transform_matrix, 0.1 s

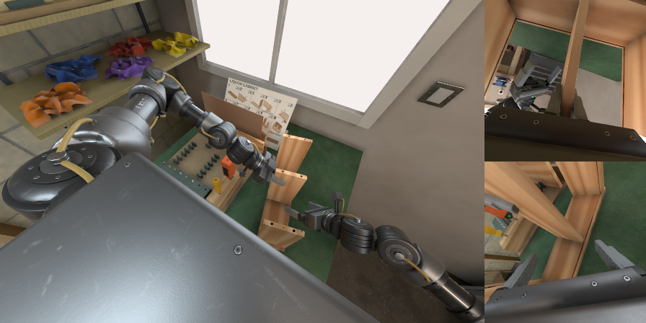R 410 -29 141, 27 68 -68, 72 -61 -32, 110. L 437 76 211, 23 -78 -58, 96 28 0, 15. Base. Head 34 55. Camera 107 42 763, 47 32 -82, 56 -83 0
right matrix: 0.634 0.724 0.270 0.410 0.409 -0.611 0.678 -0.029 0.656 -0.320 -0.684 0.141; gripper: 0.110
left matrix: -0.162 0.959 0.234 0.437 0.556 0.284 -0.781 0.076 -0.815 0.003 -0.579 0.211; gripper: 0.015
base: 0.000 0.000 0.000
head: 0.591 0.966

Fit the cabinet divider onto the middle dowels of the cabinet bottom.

right matrix: 0.636 0.724 0.269 0.412 0.408 -0.610 0.679 -0.030 0.655 -0.322 -0.683 0.141
left matrix: -0.162 0.958 0.237 0.440 0.552 0.287 -0.783 0.070 -0.818 0.004 -0.575 0.194; gripper: 0.000
